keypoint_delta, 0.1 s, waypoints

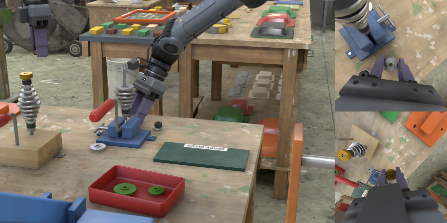R -333 281 1289, 0 100 0, -47 0 88, 27. L -94 484 1347, -43 87 -25, -50 0 87, 40. Base. Camera 513, 0 33 94, 100 0 0

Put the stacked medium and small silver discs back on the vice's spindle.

R501499501487501523512501476 L500486499505499492495500509 B500500500
